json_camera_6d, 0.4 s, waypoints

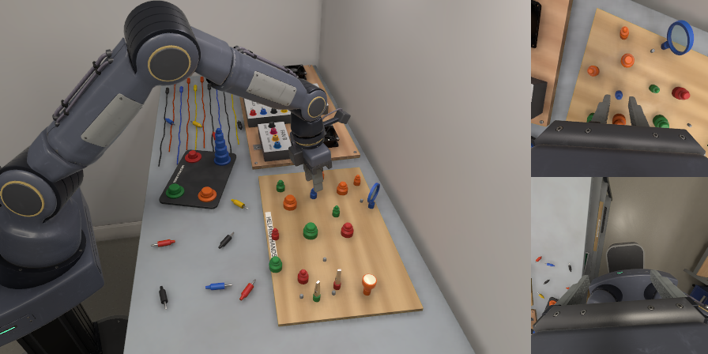R -423 121 416, 3 76 65, -90 31 -32, 110. L 114 9 928, 16 72 67, 36 59 -72, 32. Base. Camera 671, -3 -76 -64
{"right": {"position": [-0.423, 0.121, 0.416], "rotation": [0.441, 0.569, -0.694, -0.897, 0.305, -0.320], "gripper": 0.110}, "left": {"position": [0.114, 0.009, 0.928], "rotation": [0.917, -0.363, 0.166, 0.364, 0.589, -0.721], "gripper": 0.032}, "base": [0.000, 0.000, 0.000]}

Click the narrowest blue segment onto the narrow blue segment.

{"right": {"position": [-0.422, 0.121, 0.416], "rotation": [0.441, 0.569, -0.694, -0.897, 0.306, -0.319], "gripper": 0.110}, "left": {"position": [0.114, 0.028, 0.946], "rotation": [0.917, -0.363, 0.166, 0.364, 0.589, -0.722], "gripper": 0.032}, "base": [0.000, 0.000, 0.000]}
